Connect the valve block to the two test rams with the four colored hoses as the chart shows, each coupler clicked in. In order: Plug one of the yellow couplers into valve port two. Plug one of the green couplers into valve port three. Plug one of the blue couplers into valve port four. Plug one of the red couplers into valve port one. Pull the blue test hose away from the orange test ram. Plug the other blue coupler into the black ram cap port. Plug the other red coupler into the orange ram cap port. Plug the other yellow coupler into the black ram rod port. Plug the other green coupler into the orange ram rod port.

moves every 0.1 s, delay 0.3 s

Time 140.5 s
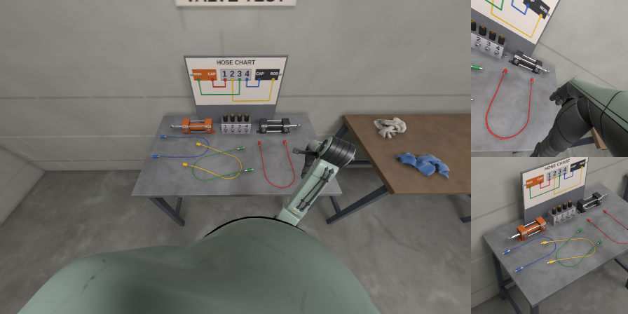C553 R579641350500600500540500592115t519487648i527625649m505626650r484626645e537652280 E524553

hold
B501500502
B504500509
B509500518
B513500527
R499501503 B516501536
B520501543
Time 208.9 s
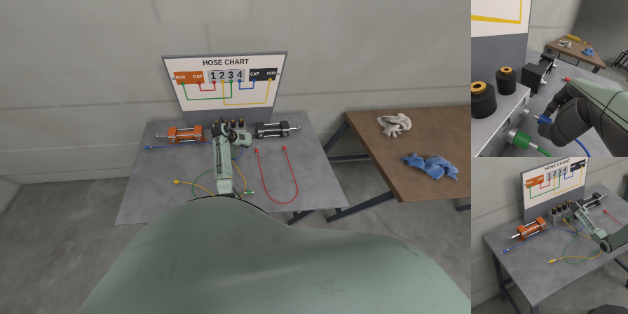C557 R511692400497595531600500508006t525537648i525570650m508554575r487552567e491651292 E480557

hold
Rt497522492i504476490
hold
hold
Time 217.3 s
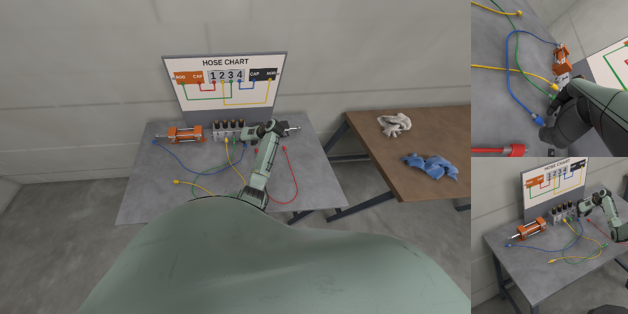C557 R519689398509594532404500526013t519533648i521579650m508552589r487548579e515646297 E480557

R498516506t500498500i500501500
R500511504i499504501
R500506502
hold
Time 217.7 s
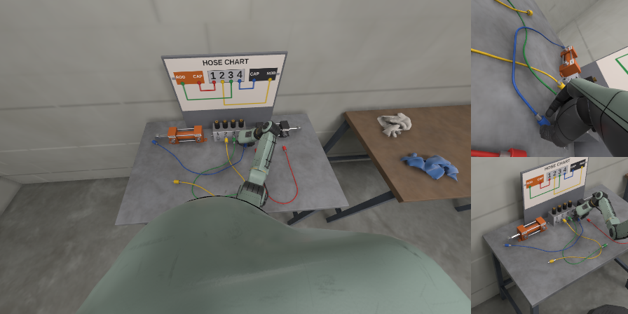C557 R516698401506594533402500518008t520537648i521576649m508552588r487549578e516644300 E480557

hold
Ri500498500
Rt500504501i501495500
Ri501494500
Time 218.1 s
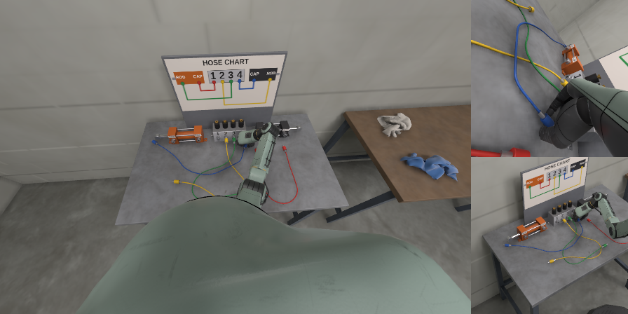C557 R516701402506594533402500517014t520533648i520579650m508552590r487548579e516643302 E480557

Rt500504500i501494500
Rt500506500i501494500
Rt500506500i500498500
Rt500507498i501491497m500500499
R500502500t502516494i503482493m500500496r500501497
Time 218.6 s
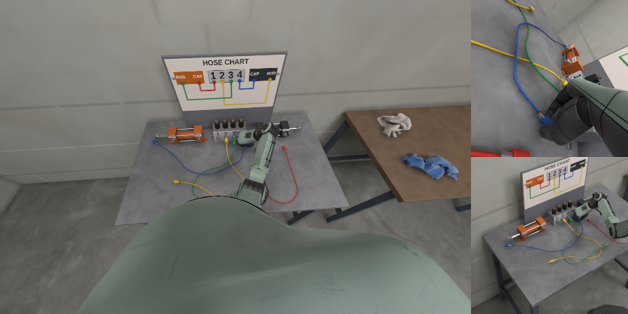C557 R516701402506594533402500517007t520537649i521574651m508552590r487548579e516643302 E480557

R500501500t502521492i504476491r500500496
R500495500t503524492i504476491m500500496
R500486500500499500500i504477491m500500496r500500497
R499471498500494500500t502516495i502485495m500500496r500500497
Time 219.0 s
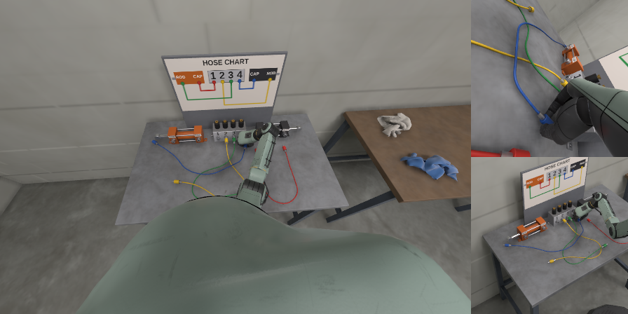C557 R516701402506594533402500517005t519538649i521572650m508552588r487549578e516643302 E480557

R498460494499489499500t502511497i502490497m500500496r500500497
R494468486499485499500t502513496i502487496m500500496r500501497
R489486480498484501500t503516495i503484495m500500496r500501497
R490503490498489501500t503519494i503481494m500500496r500501497
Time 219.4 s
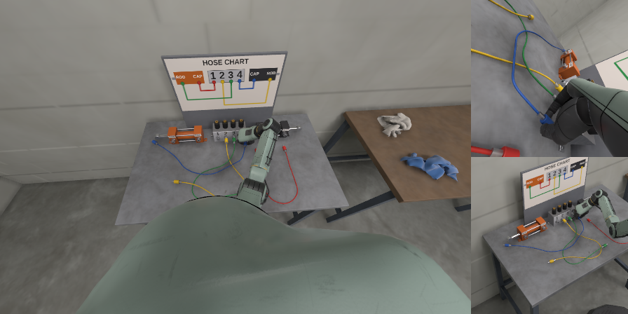C557 R516692401504594533401500511005t519538649i521572650m508552583r487548574e516643302 E480557

R494512507499495500500t503521493i504479492r500501497
R497514513t502516495i502484494m500501497
R499511512r500501498
R500506508t503519494i502482493m500501499r500502499
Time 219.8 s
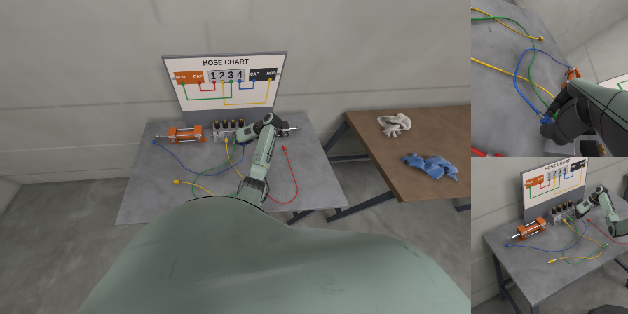C557 R512688397498595532400501493005t520538648i522572650m508553578r487549570e516642304 E480557

R499503504t503521493i503479492
R499501502500500500500
Rt502513496i502487496m500501499r500500499
Rt502511497i502489497
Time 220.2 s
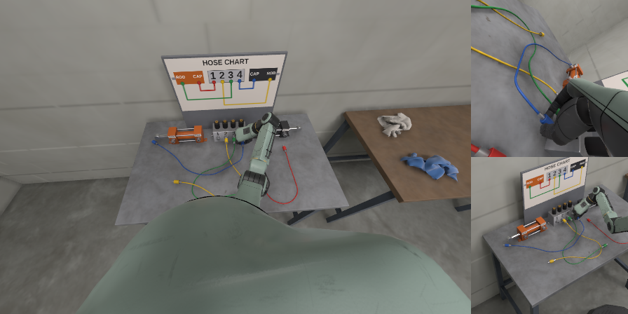C557 R511692401498595532400500492005t519538648i521572650m508554576r487551568e517638308 E480557

R500500500
hold
hold
hold
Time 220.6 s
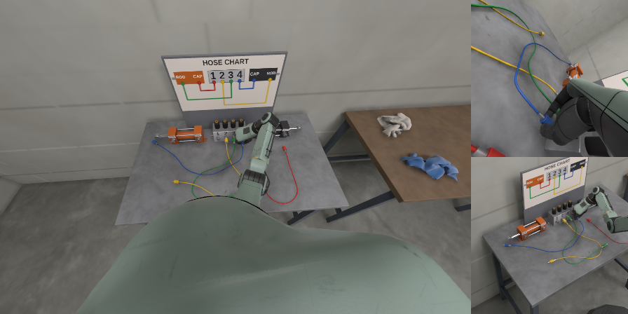C557 R511692401498595532400500492006t520538648i521573650m508555575r487552567e517638309 E480557

R500500502
R500500504499500500500
R499499505
R499499505499501501500
R500499505
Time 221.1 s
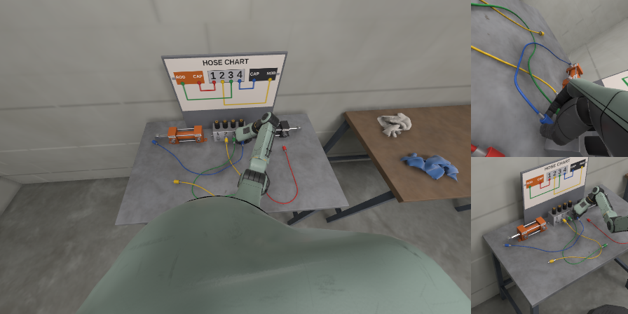C557 R511692402498595531400500492006t520538648i521573650m508555575r487552567e517637309 E480557

R500500505500500500500
R499500505
R499500504
R500499502
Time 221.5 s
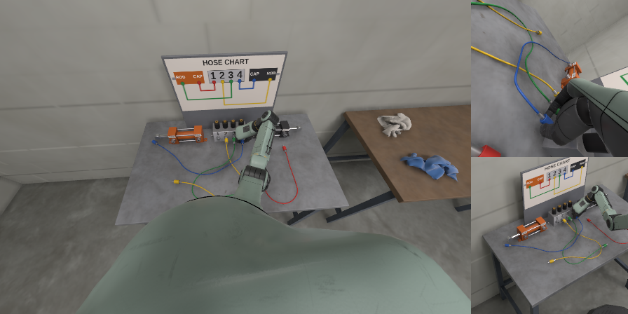C557 R511692404497595530400499493006t520538648i521573650m508555575r487552567e517635312 E480557

Rt502512497i502487496m500500501r500500501
R501499501t502515496i502485495
Rt502517495i502482494
Rt502519494i503480493
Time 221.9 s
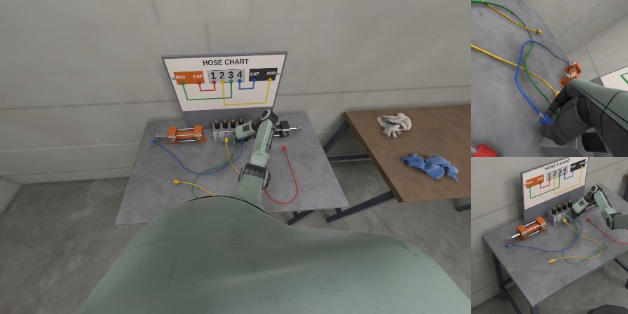C557 R511692406497595530400500493006t520538648i522573650m508555575r487552567e517634314 E480557

Rt502523492i504476491
R500500503t502524491i504475490
R500500505
R500499506
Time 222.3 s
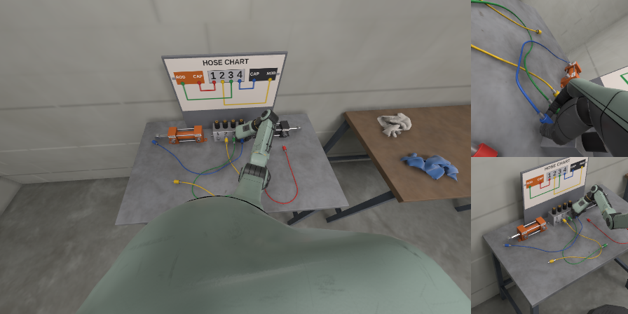C557 R511692406497595530400500493006t520539648i522573650m508555576r487552568e517633314 E480557

R501499506
hold
R501499504
hold
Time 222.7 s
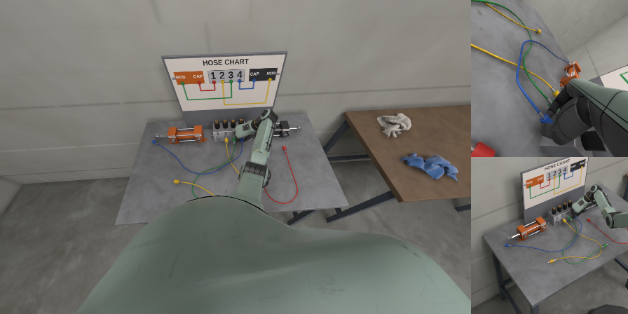C557 R510692407497595530400500493005t521539648i521572650m508555576r487552568e518632315 E480557

hold
R501500503t501512497i502487496
R501500502t499500500i500499500
R501500501t500499500i500501500
R500500500
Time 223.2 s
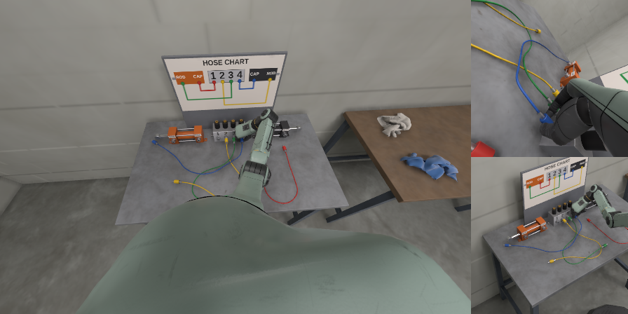C557 R511692407497595530400500492005t521539648i521573650m508555576r487552568e518632316 E480557

R500500499t500499500i500500499
R500500498i500500499
R501501494t500496500i499504500
R501501490i499504500
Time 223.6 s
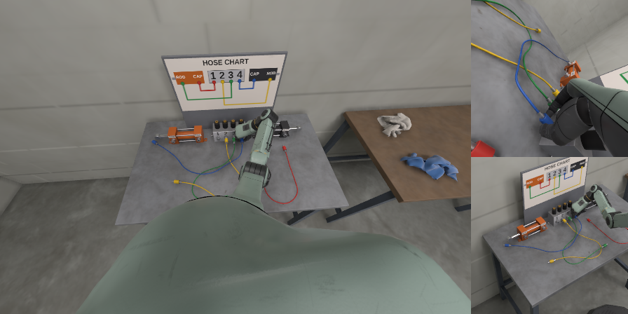C557 R511692407498595530400500493008t521537648i521575651m508555576r487552568e517632315 E480557

R501501489500499500500t500498500
R501500491i500501500m500498504r500498504
R501501494t499500500m500499504r500499506
Rm500499508r500499506
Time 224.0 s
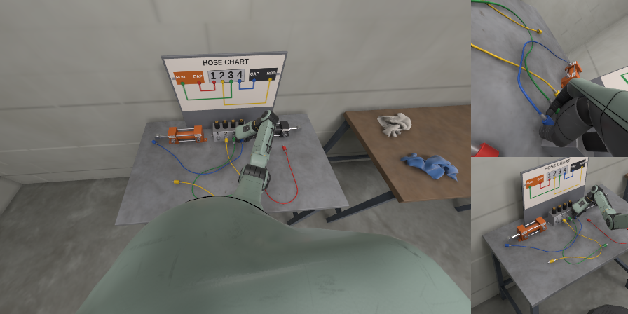C557 R511693404498595530400500493014t520534649i520579650m508555576r487552568e517636311 E480557

Rm500500505r500499507
Rm500500503r500499506
Rt500501500i500498500m499500506r500499505
Rt500504500i501494500
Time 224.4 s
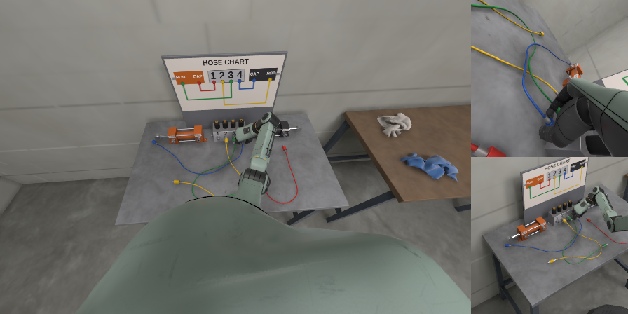C557 R511693402497595531400500492013t520534649i520579650m508553580r487550573e517637310 E480557

Rr500499501
Rt500504500i501494500m500500502
Rt499504500i500494500
Ri500495500
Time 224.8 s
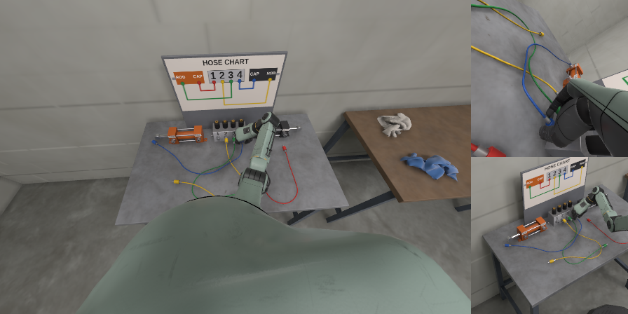C557 R511693402497595530400500492011t520535649i521577650m508553588r487549579e517637310 E480557

Rt500504500i500499500
Rt500504500
Rt501504499i501493498
Rt501510496i502485495m500500496r500500497
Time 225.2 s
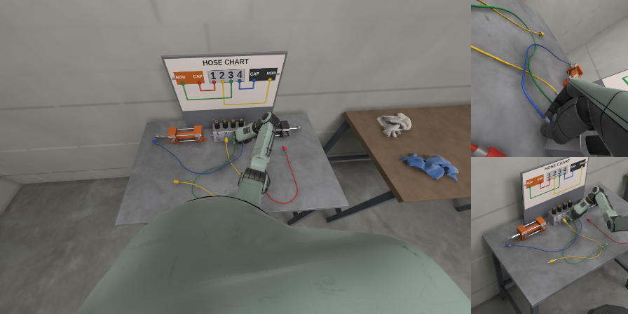C557 R511693402497595530400500492002t519540649i521571651m508552590r487548580e517637310 E480557

Rt501511496i503483495r500500496
R499500503t500512496m500500496
R500500505m500500496r500500496
R500499507t500514496i502487495m500500496
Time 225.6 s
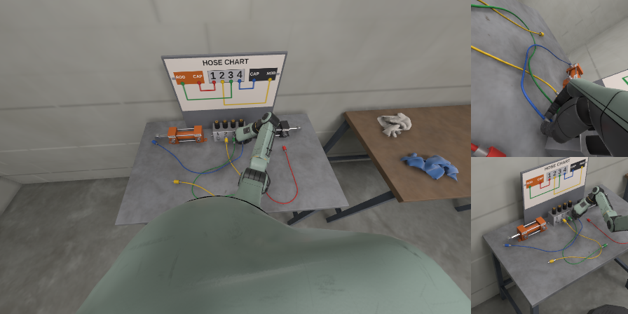C557 R511693402497595530400500492000t520542648i522568650m508553588r487548578e517637310 E480557

R500499508t499517494i502484493m500500496r500500497
R501499510t499520493i502481492m500500496r500501497
R501499511t499523491i503478490m500500496r500501497
R501499512t501525490i504475488r500501497
